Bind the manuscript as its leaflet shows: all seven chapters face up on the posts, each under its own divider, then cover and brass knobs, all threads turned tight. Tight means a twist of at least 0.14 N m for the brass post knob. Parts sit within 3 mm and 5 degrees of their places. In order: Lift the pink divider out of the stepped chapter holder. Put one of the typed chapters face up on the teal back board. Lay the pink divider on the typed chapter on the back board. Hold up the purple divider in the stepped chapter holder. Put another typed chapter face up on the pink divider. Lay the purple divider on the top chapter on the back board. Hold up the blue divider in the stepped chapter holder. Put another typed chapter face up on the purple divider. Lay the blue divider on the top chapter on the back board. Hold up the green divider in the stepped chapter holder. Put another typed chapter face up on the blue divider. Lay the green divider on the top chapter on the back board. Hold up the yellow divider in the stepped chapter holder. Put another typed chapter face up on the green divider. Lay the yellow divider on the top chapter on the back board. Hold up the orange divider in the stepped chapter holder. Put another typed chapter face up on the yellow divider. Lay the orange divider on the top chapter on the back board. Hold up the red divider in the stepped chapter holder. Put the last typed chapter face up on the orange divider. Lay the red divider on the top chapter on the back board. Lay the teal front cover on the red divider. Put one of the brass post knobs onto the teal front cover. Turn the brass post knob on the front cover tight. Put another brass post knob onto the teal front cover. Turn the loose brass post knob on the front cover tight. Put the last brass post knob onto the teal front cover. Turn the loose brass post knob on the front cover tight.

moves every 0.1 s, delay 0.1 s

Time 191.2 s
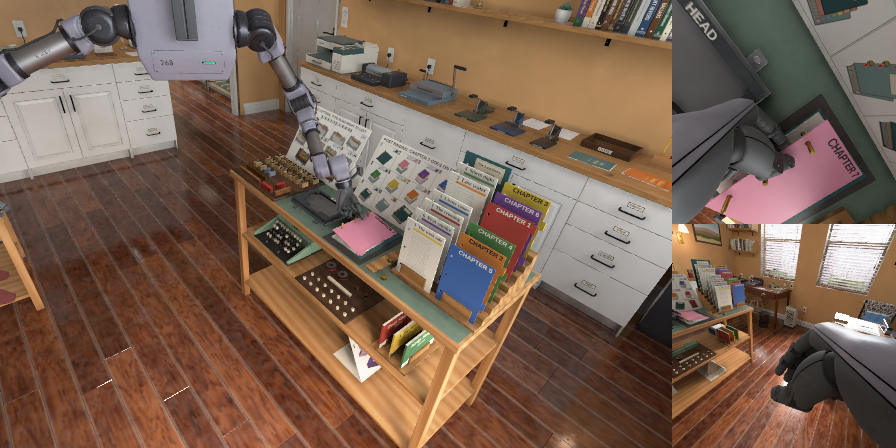C535 R312638444540585534581485444014t515533625i522562625m505561625r489540566l473538560e269588518 L543705563563545437529411465000t515458624i521445626m505445625r488457556l472460550e476620637

Lt500503499i500498499m500498499
Lt500507500i501495500m500494500r500501503l500501503
Lt500509500i501495500m500493500r500501505l500501504
L500500500t500505501i500497500m500496501r500501505l500501505
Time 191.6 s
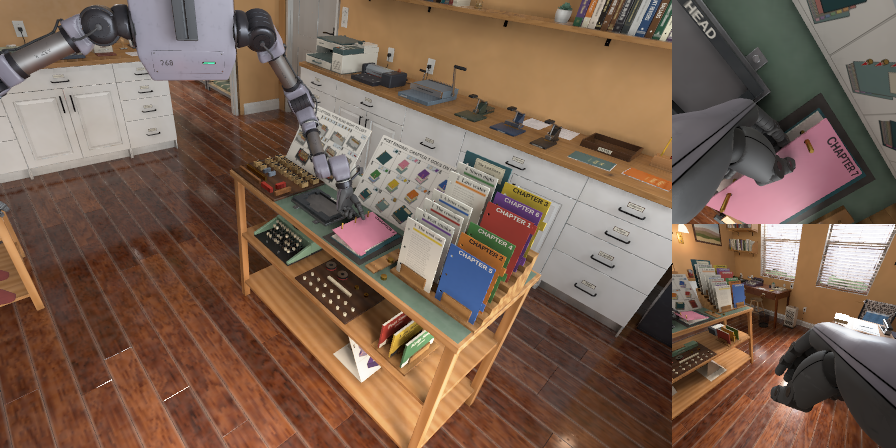C535 R312638444540585534581485444014t515533625i522562625m505561625r489540566l473538560e269588518 L544705563563545437529411465007t515463624i521441625m505442624r488458557l472461552e477620637

Li500499500r500501505l500501505
Li500501500m500496502r500501505l500501504
Lr500501504l500501503
L500499501
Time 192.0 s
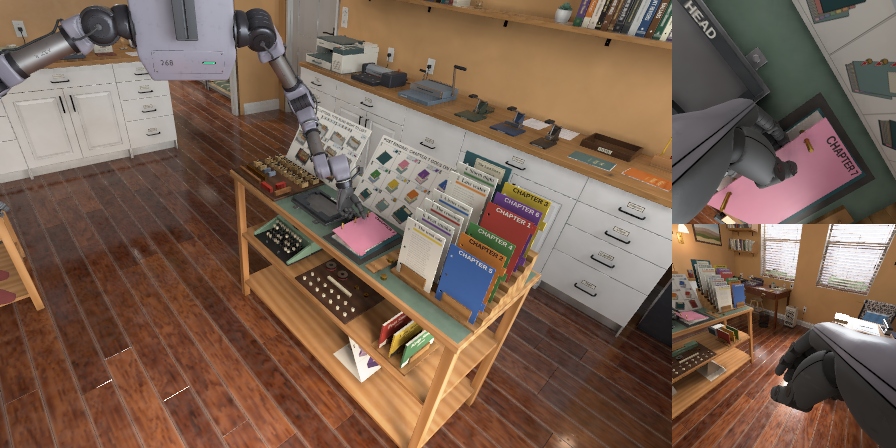C535 R312638444540585534581485444014t515533625i522562625m505561625r489540566l473538560e269588518 L544705563563545437529411465011t515466625i522440625m505441624r489459564l473462558e477620637

L499498501m500495502l500500501
L496498505
L492499508
L489498512m500502500
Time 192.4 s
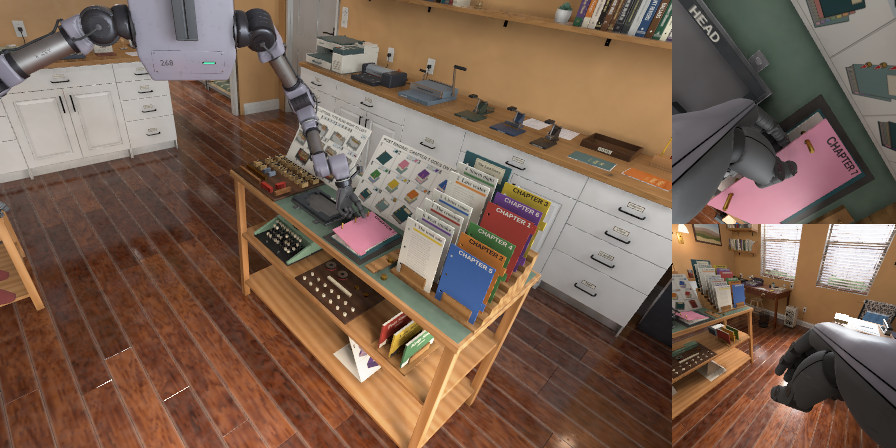C535 R312638444540585534581485444014t515533625i522562625m505561625r489540566l473538560e269588518 L543704564563546437529411465013t515466625i522440625m505436626r489460566l473462559e477619638

L488495512m500504499
L492484509
L497471503500501500500t500501500i500499500m500501499
L501457495501502497500
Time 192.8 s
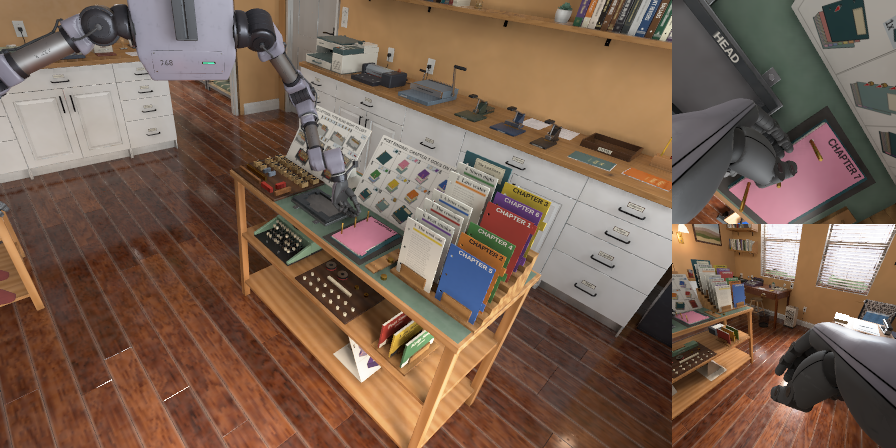C535 R312638444539585534581485444014t515533625i522562625m505561625r489540566l473538560e269588518 L538699568563546437529411465012t515466625i522440625m505440626r489460566l473462559e476615644

L503449488503504493500
L503447479504506489500
L504446473504507485500
L504447470505508484500
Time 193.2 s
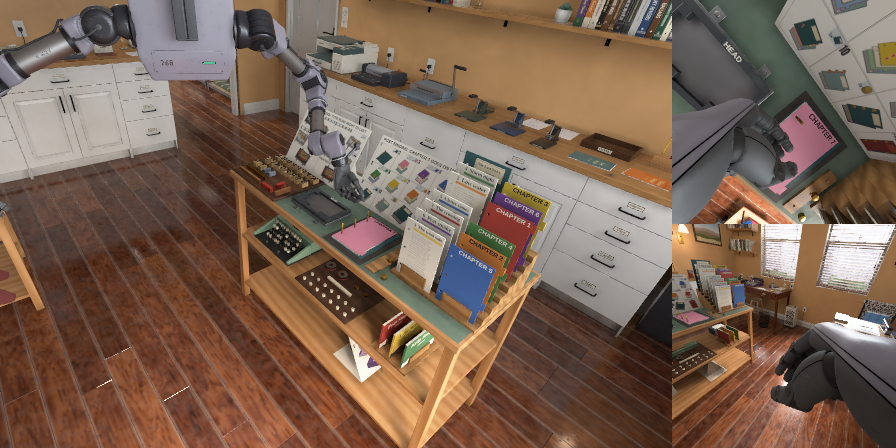C535 R312638444540585534581485444014t515533625i522562625m505561625r489540566l473538560e269588518 L539678562563541434516410459013t515467625i522439625m505439625r489460566l473462559e487602649

L504446470505508483500
L506446470505508483500
L505446470505508483500
L505447471505508484500
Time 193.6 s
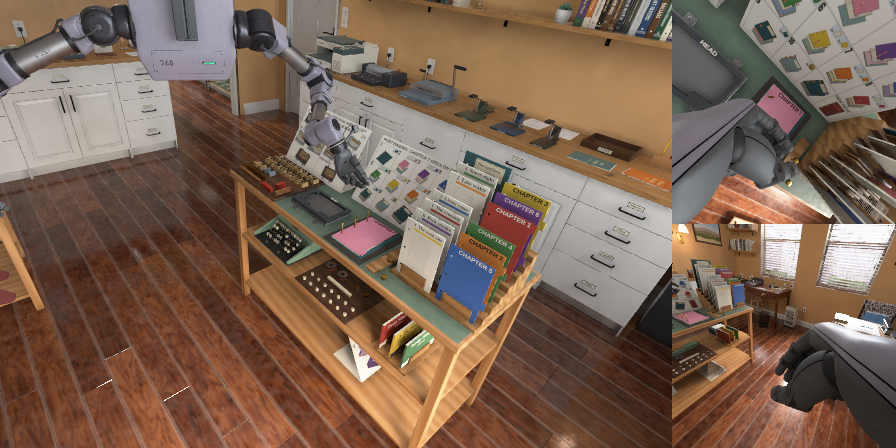C535 R312638444540585534581485444014t515533625i522562625m505561625r489540566l473538560e269588518 L541656550563531429490413452013t515467625i522439625m505439625r489460566l473462559e493600646

L505447471505508483500
L506449472505507484500
L504456476504506486500
L503467482503505489500
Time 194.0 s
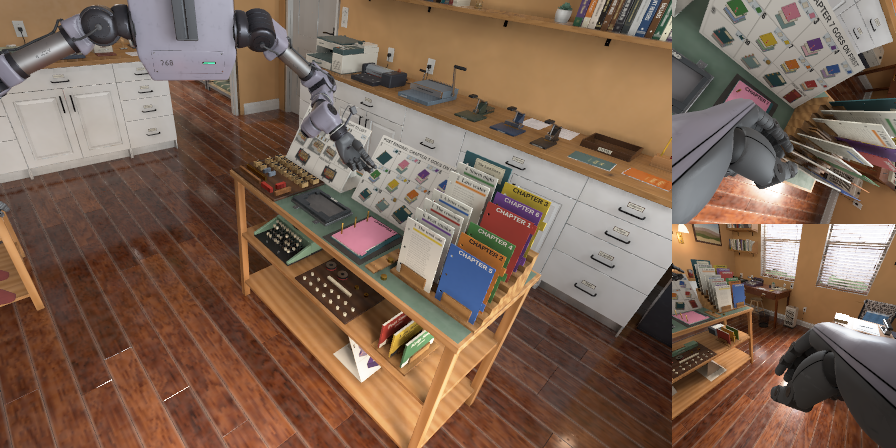C535 R312638444540585534581485444014t515533625i522562625m505561625r489540566l473538560e269588518 L542634538561523424466421449013t515467625i522439625m505439625r489460566l473462559e496604640

L502480489502503493500
L501490495
hold
hold
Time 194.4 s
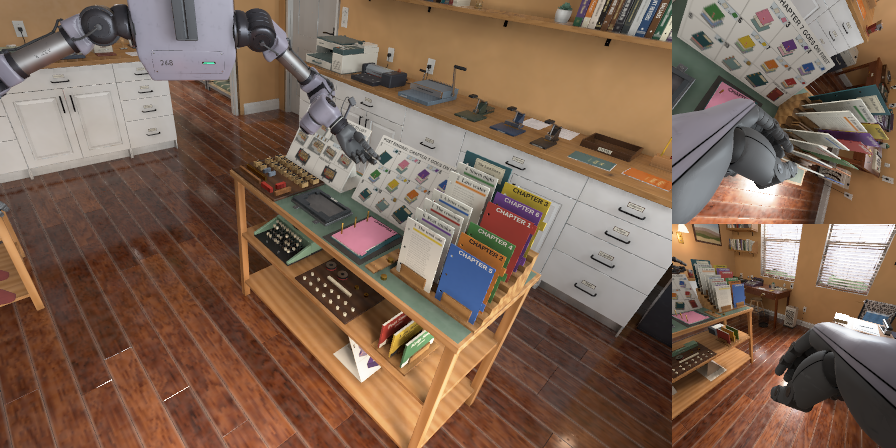C535 R312638444540585534581485444014t515533625i522562625m505561625r489540566l473538560e269588518 L543626534560519422457426448013t515467625i522439625m505439625r489460566l473462559e495608635

hold
hold
B502501504
B506502511
B511503520
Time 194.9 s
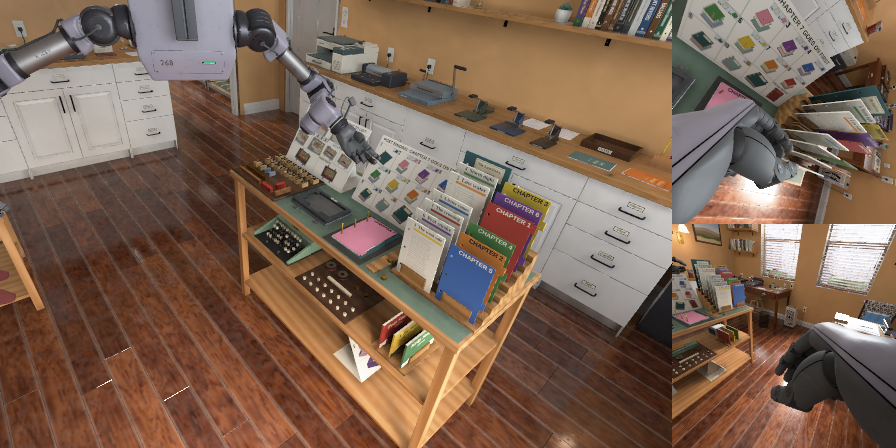C535 R312638444539585535581485444014t515533625i522562625m505561625r489540566l473538560e270588518 L543626534560519423458426448013t515467625i522439625m505439625r489460566l473462559e495608635

B515504529
B519506537
B523507544
B527509551
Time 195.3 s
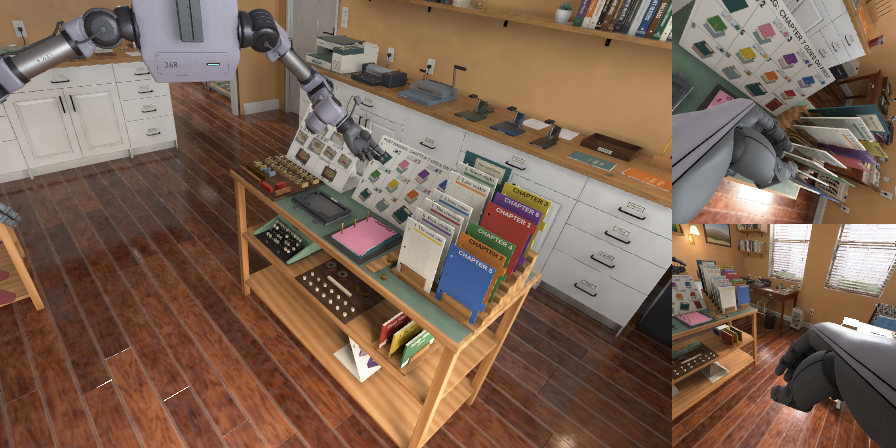C535 R327638433537585538586485451014t515533625i522562625m505561625r489540566l473538560e279588504 L550626542566519428462425445013t515467625i522439625m505439625r489460566l473462559e495608639

B530510558
B533512565
B535512569
B539514575
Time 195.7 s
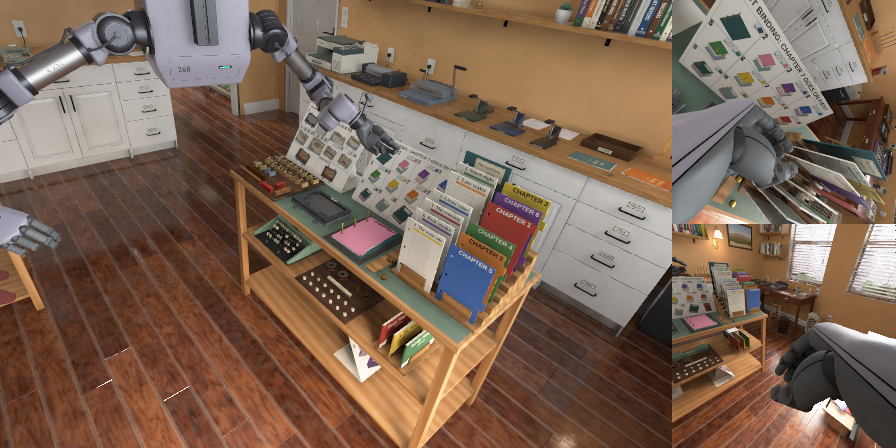C535 R361638416530585543593485465014t515533625i522562625m505561625r489540566l473538560e302588477 L563626559577519439471425440013t515467625i522439625m505439625r489460566l473462559e493608646

B541514579
B542515581
B543516585
B543516585
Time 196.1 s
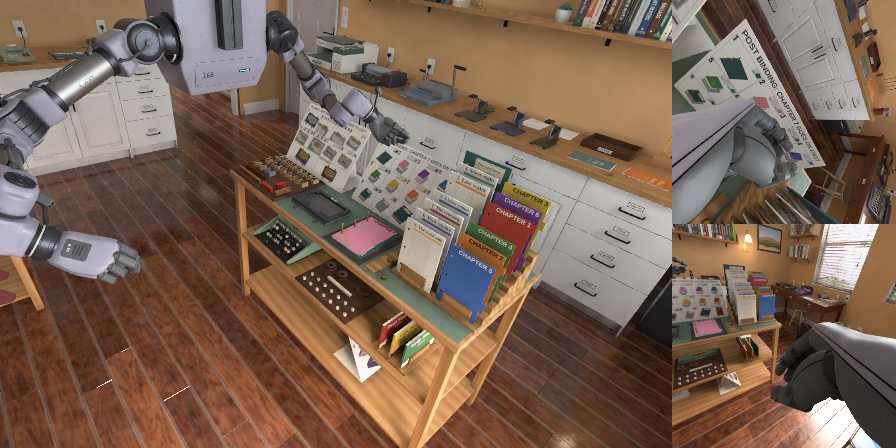C535 R412638401519585549598485487014t515533625i522562625m505561625r489540566l473538560e340588448 L576626586589519458486425435013t515467625i522439625m505439625r489460566l473462559e488608655

B543516585
B544516585
B544516585
B543515584
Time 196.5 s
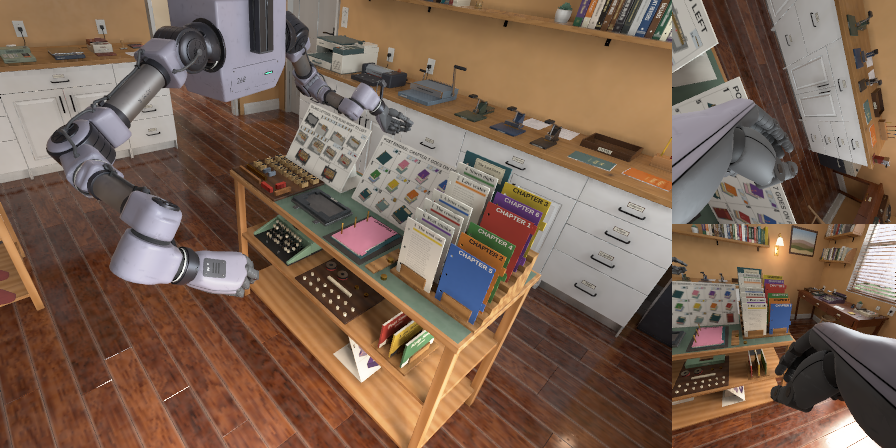C535 R469638398507585552598485512014t515533625i522562625m505561625r489540566l473538560e389588426 L583626619596519481502425433013t515467625i522439625m505439625r489460566l473462559e481607664

B540514579
B539514577
B537513571
B535512567
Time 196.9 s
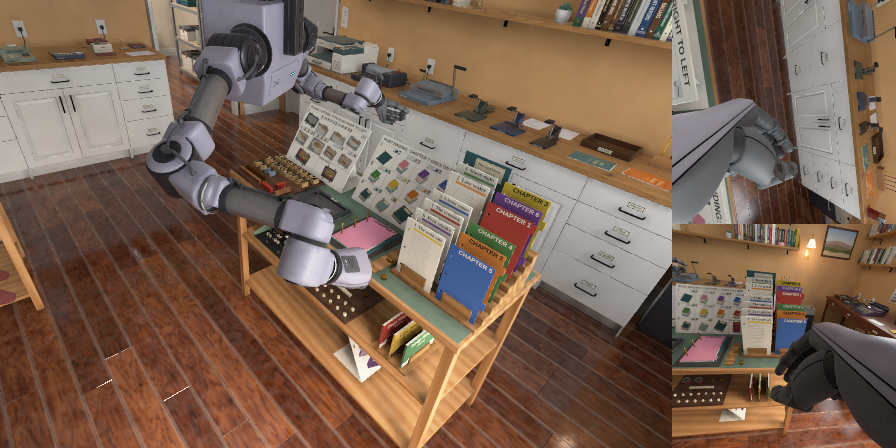C535 R524638409494585552593485535014t515533625i522562625m505561625r489540566l473538560e439588417 L582626650598519505518425436013t515467625i522439625m505439625r489460566l473462559e472607670

B532511561
B528510555
B524508547
B520506540
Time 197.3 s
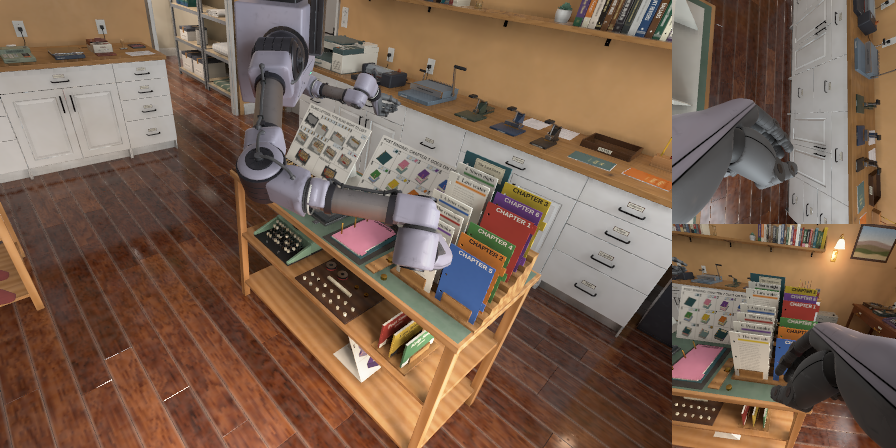C535 R563638426485585550585485551014t515533625i522562625m505561625r489540566l473538560e478588419 L577626674596519522529425440013t515467625i522439625m505439625r489460566l473462559e465608673

B517505532
B513504524
B509503516
B504501508
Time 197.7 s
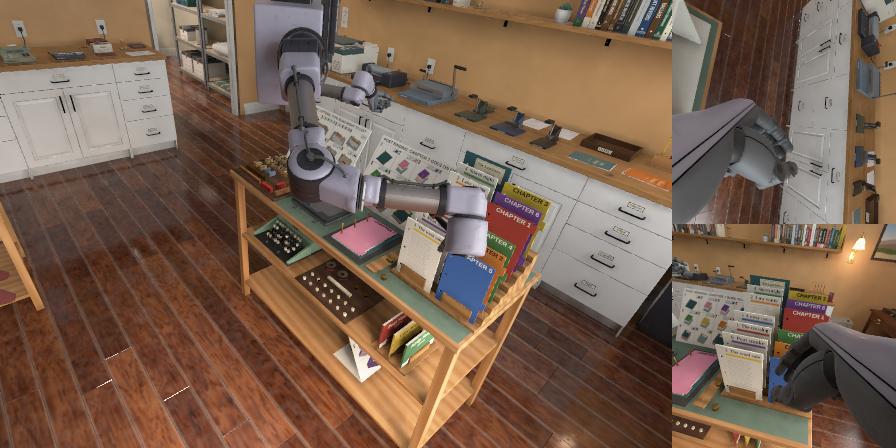C535 R583638438480585548579485559014t515533625i522562625m505561625r489540566l473538560e498588422 L572626686593519532535425443013t515467625i522439625m505439625r489460566l473462559e460608674

hold
hold
hold
hold
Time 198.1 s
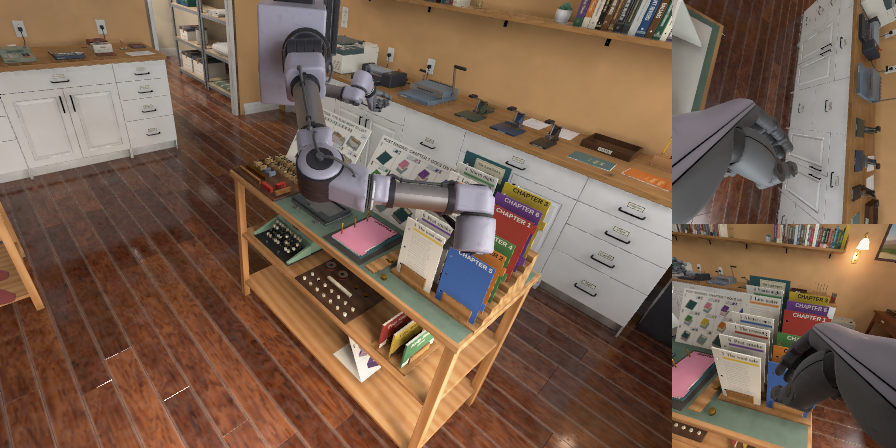C535 R585638440479585548579485560014t515533625i522562625m505561625r489540566l473538560e501588423 L571626688592519533536425444013t515467625i522439625m505439625r489460566l473462559e460608674

hold
hold
B499500498
B497501495
hold
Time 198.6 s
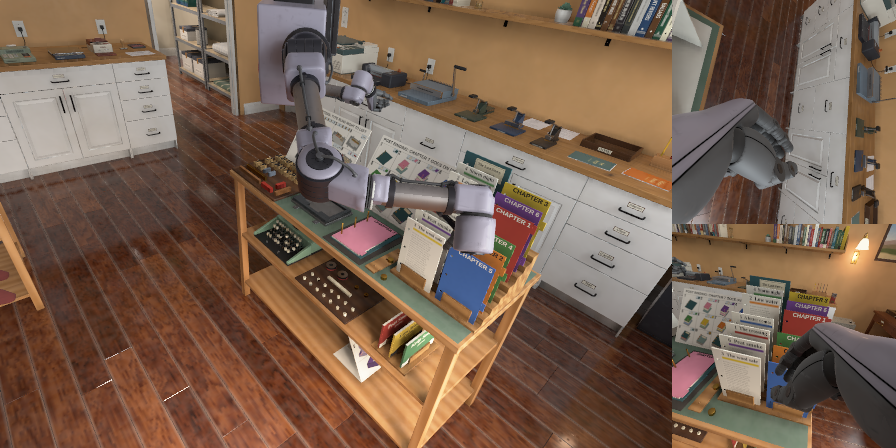C535 R585638440480585548579485560014t515533625i522562625m505561625r489540566l473538560e501588423 L571626688592519533536425444013t515467625i522439625m505439625r489460566l473462559e460608674

hold
hold
hold
hold
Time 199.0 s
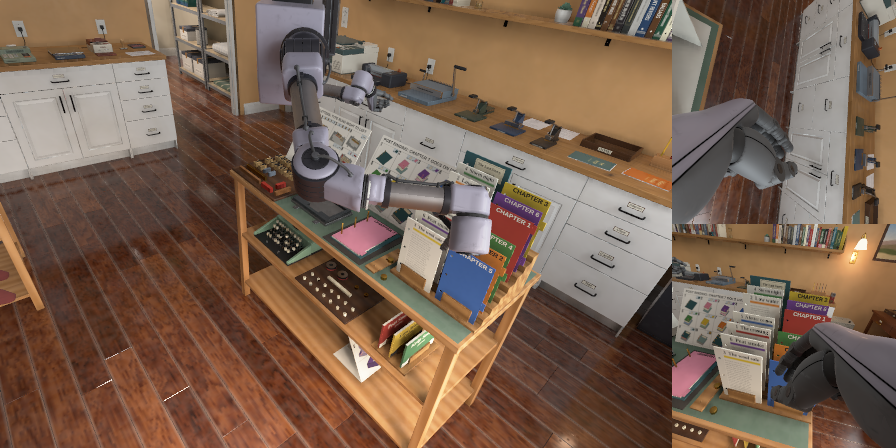C535 R583638439480585548579485559014t515533625i522562625m505561625r489540566l473538560e499588423 L571626687593519532535425443013t515467625i522439625m505439625r489460566l473462559e460608674

R506496501
R513490503501501499500
R525481505502502498500
R535475508503502497500
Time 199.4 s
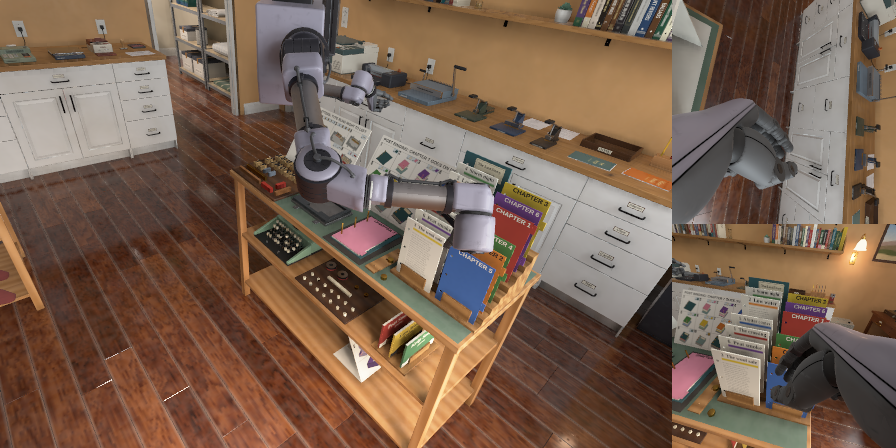C535 R586636440481585549579484559014t515533625i522562625m505561625r489540566l473538560e501589424 L571626687593519532535426443013t515467625i522439625m505439625r489460566l473462559e460608674

R545474516503502496500
R549478524503503496500
R550485532503503497500
R548491536502502497500
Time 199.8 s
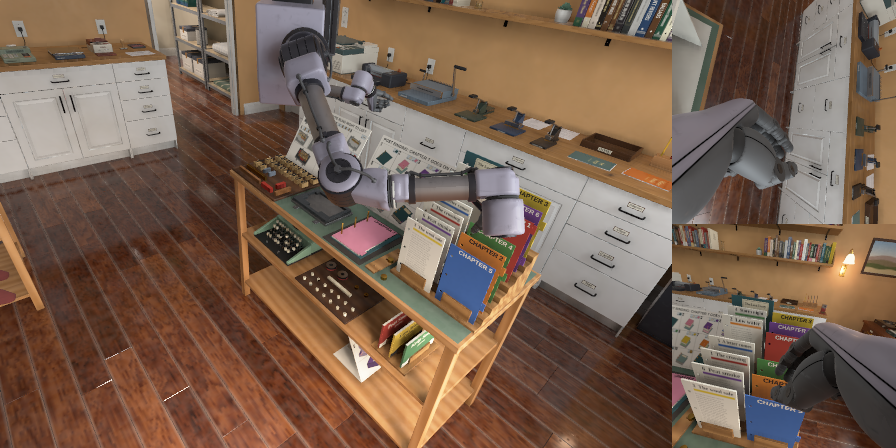C535 R603626446486584553580478555014t515533625i522562625m505561625r489540566l473538560e516596432 L571626687593519533535426443013t515467625i522439625m505439625r489460566l473462559e460608674

R547495539502502497500
R546498541502502497500
R546500543502503497500
R545501542502503497500
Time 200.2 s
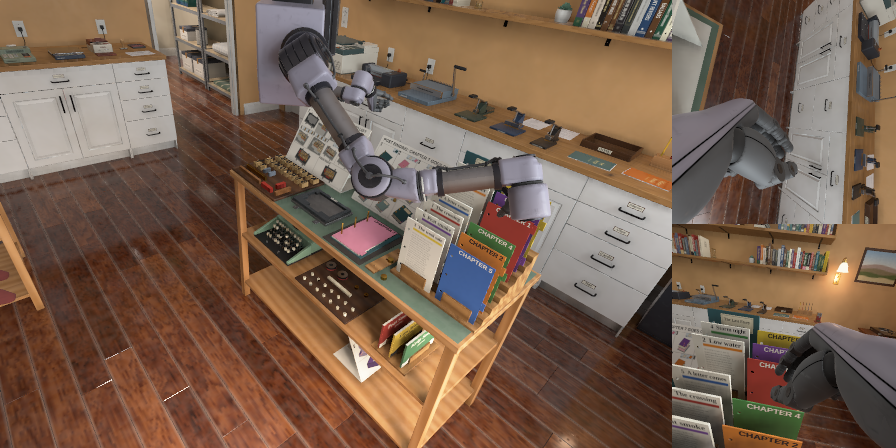C535 R624623461491582557581473552014t515533625i522562625m505561625r489540566l473538560e534601447 L571626687593519533535426443013t515467625i522439625m505439625r489460566l473462559e460608674

R543501540502502497500
R537500535
R527500526500502498500
R517501516
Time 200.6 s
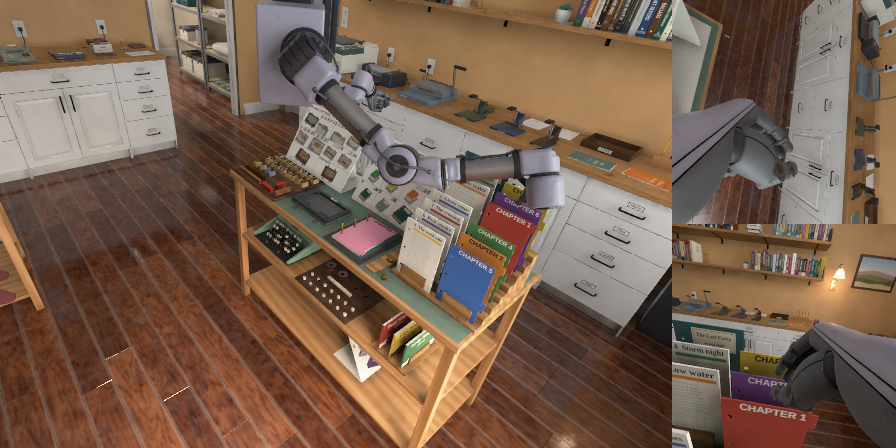C535 R642623478495580559581469549014t515533625i522562625m505561625r489540566l473538560e550597463 L571626687593519533535426443013t515467625i522439625m505439625r489460566l473462559e460608674

R508502507500501499500
hold
hold
hold
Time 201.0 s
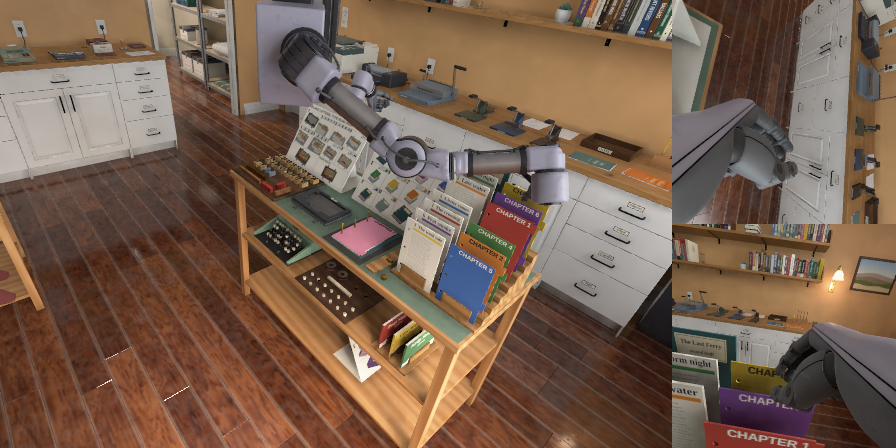C535 R647623482497580560581467548014t515533625i522562625m505561625r489540566l473538560e554595467 L571626687593519533535426443013t515467625i522439625m505439625r489460566l473462559e460608674

hold
hold
R498506502
R495513504
R493520507
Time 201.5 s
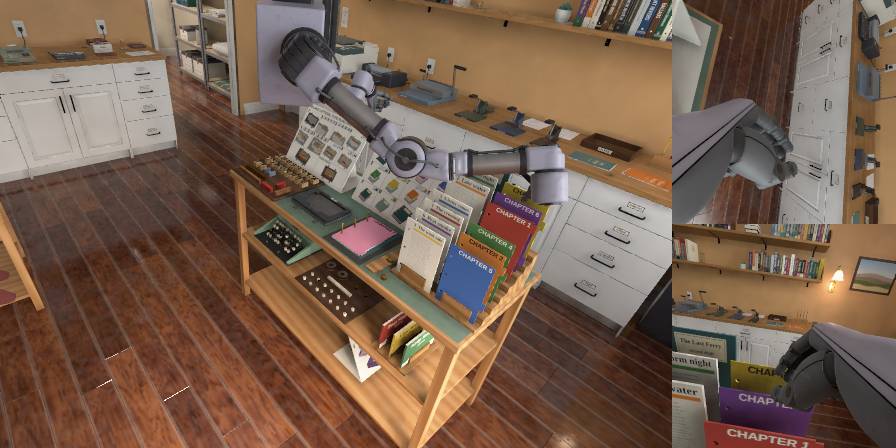C535 R646624482497580559581467548014t515533625i522562625m505561625r489540566l473538560e553596467 L571626687593519532535425443013t515467625i522439625m505439625r489460566l473462559e460608674

R493522508
R494520507500500501500
R494516506t500503500m500498500
R497509503t500506500i500496501m500495500
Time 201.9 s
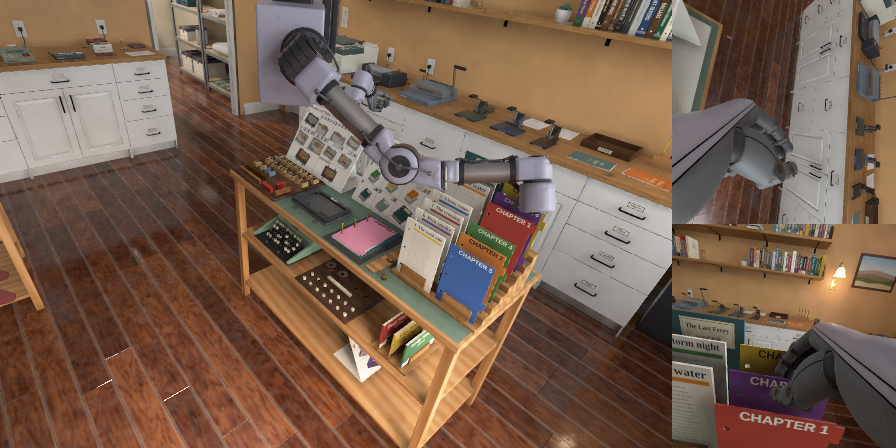C535 R643633485496580559582468548014t515533625i522562625m505561625r489540566l473538560e550601468 L571626687593519532535426443013t515467625i522439625m505439625r489460566l473462559e460608674

R497506502t500506500m500495500
R497506502501500501500t500506500i500495500m500494500
Rt500506499i499493499m500494499
Rt500502499i499493499
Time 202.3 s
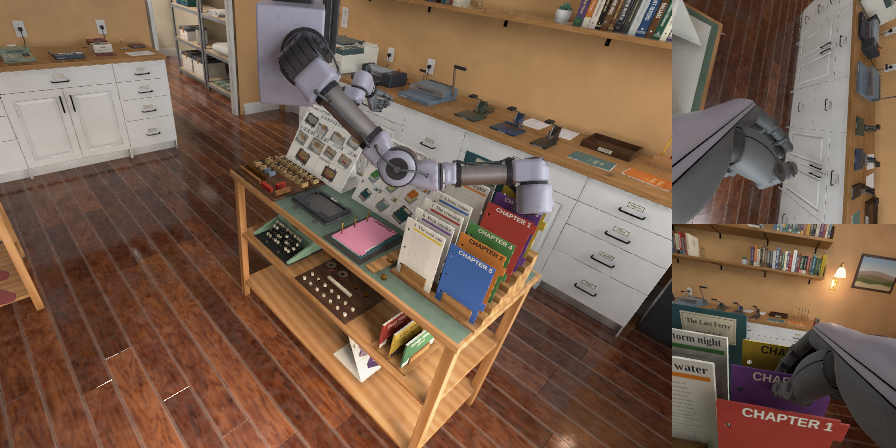C535 R643634486498581559581467548003t515538625i521558626m505555626r489540566l473538560e549602468 L571626687593519532535425443013t515467625i522439625m505439625r489460566l473462559e460608674

Rt500503499i500497500m500499499
Rt502517494i500495497m500493496r500500499l500500498
Rt504531486i499488494m500487492r500500497l500500497
Rt506539478i499483491m500482489
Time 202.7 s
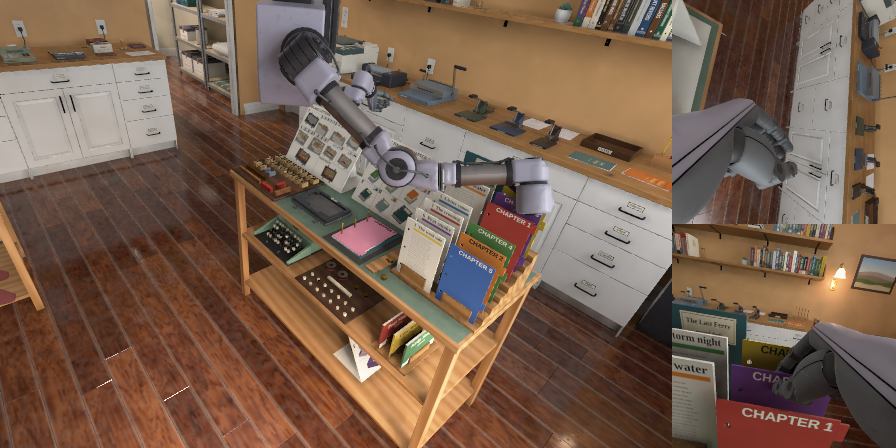C535 R643634486498581559581467548000t515539625i521554625m505553625r489540566l473538560e549603468 L571626687593519532535425443013t515467625i522439625m505439625r489460566l473462559e460608674

Rt506537480r500500497
Rt506535481r500500497l500500498
Rt506534481m500481489l500500498
Ri499482491r500500497l500500498
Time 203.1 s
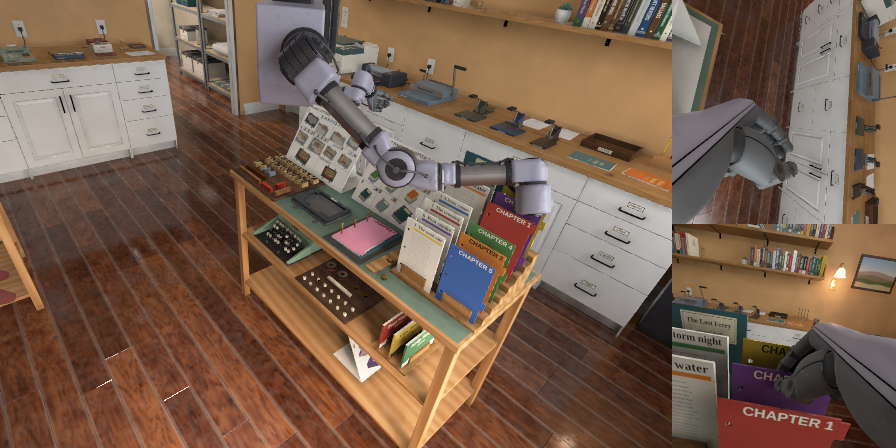C535 R643634486498581559581467548000t514543624i521554625m505554625r489540562l473538557e549603468 L571626687593519532535425443013t515467625i522439625m505439625r489460566l473462559e460608674

R498503502l500500498
R498497502500500502500
R499488502499499503500r500501497l500501498
R501473502496496506500
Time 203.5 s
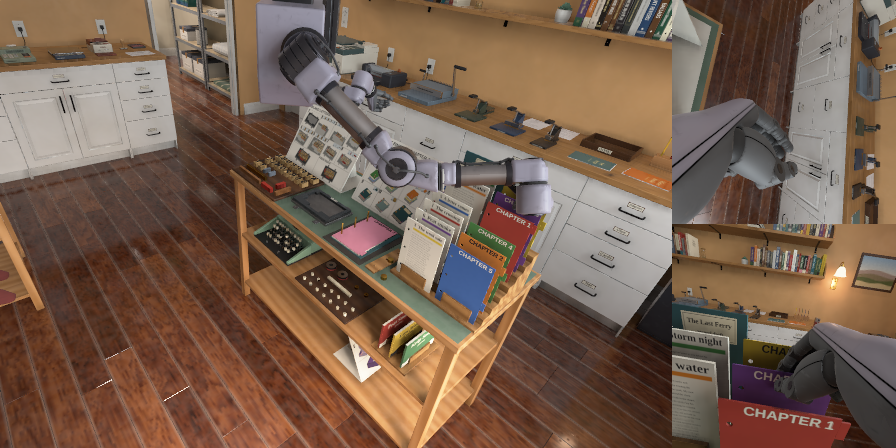C535 R643634486497581559581468548000t514543624i521554625m505554625r489540559l473538554e549603468 L571626687593519532535425443013t515467625i522439625m505439625r489460566l473462559e460608674

R503460501493493509500t506531484i499484493m500483490r500501498l500501498
R503448501492493509500t505528486i499486493m500484491r500501498l500501498
R502441501493494508500t506531484i499484493m500483490r500501499
R501438500495496505500t506535480i499482491m500482489r500501499l500501499
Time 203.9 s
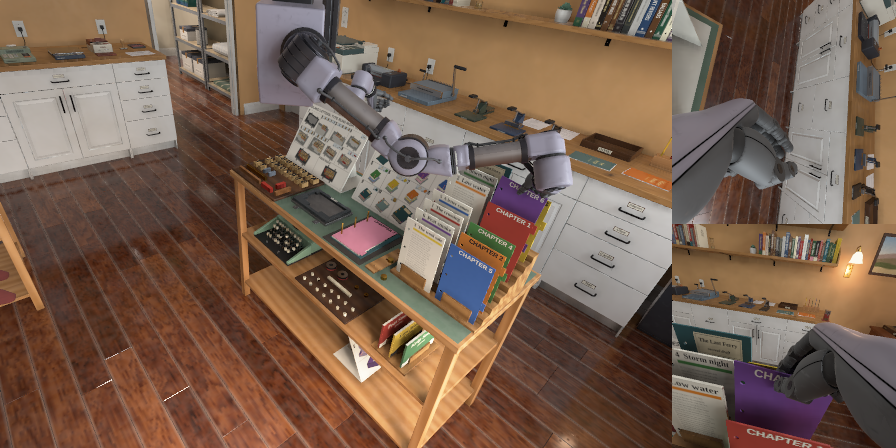C535 R643619487484584551580481557000t515542624i521554625m505553625r488542556l472539552e556593471 L571626687593519532535426443013t515467625i522439625m505439625r489460566l473462559e460608674

R501437500r500501500
R500438499m500483490
R498443498
R492459493
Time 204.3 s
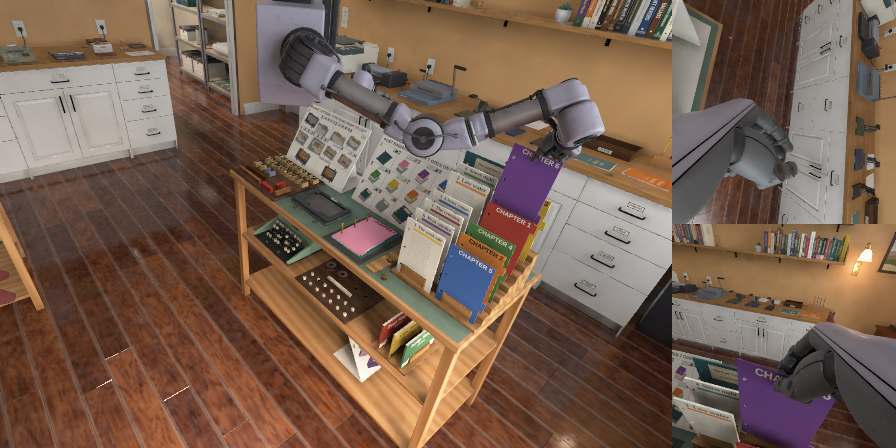C535 R643596486479586547579487560000t515542624i521554625m505552625r488543556l472540551e563581471 L571626687593519532535425443013t515467625i522439625m505439625r489460566l473462559e460608674

R484475484t504528486i499486494m500486492
R472493472t504526487m500487493
R463505463
R457511458t505530485i499485493m500485492
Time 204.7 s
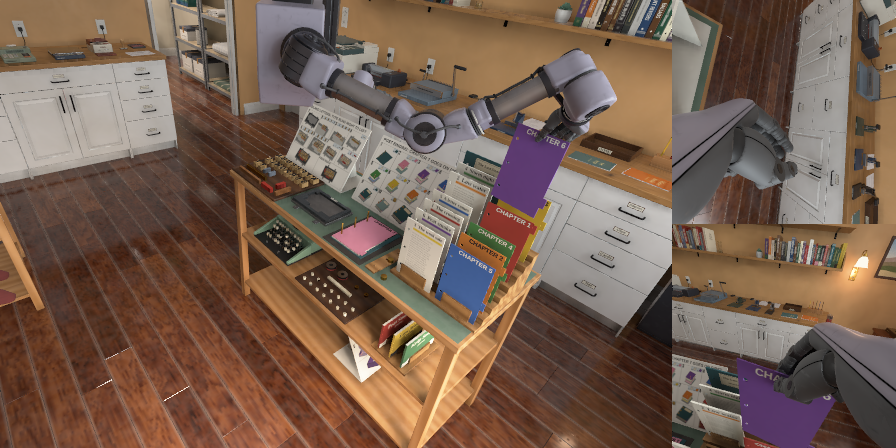C535 R636581480479586547579487560000t515542624i521554625m505552625r488543556l472540551e560579465 L571626687593519532535425443013t515467625i522439625m505439625r489460566l473462559e460608674

R456511457t505533482i499483492m500484491
R456511456t506535480i499482491m500483490
R454512455
R454514455501500500500
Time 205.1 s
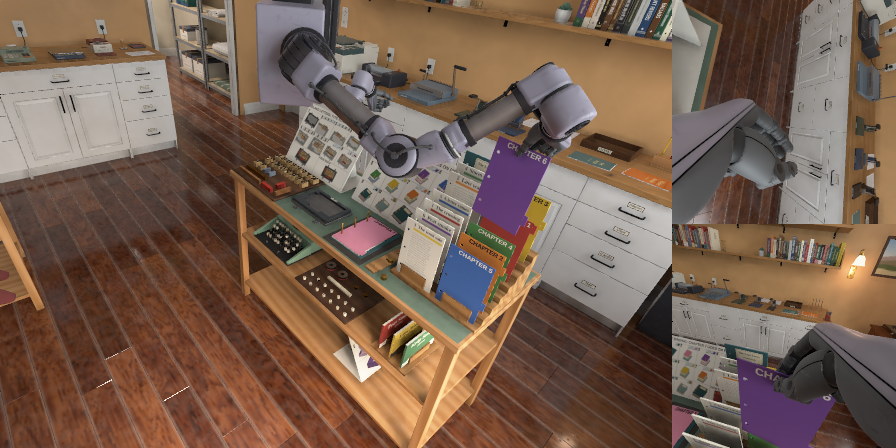C535 R618585463479586547579487560000t515542624i521554625m505552625r488543556l472540551e543587445 L571626687593519532535425443013t515467625i522439625m505439625r489460566l473462559e460608674

R456517457
R458526461
R461534466
R466545475t505532483i499484492m500485491
